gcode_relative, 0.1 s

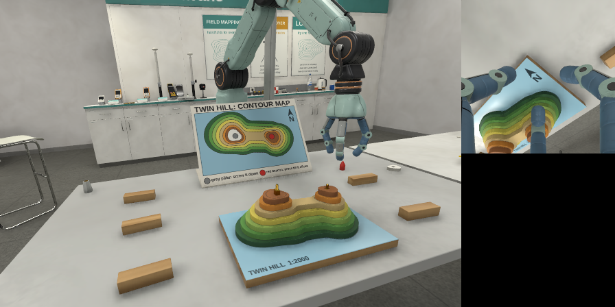R 544 135 946, 1 -1 -100, 98 20 1, 56, tips 0 -36 146, 31 18 147, -31 18 146. Base. Camera 1024 -304 1128, -92 25 -28, 28 96 -5

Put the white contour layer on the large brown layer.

G91 G1 X-8.4 Y25.7 Z-0.4 A0.2 B0.0 C9.7 S55.5
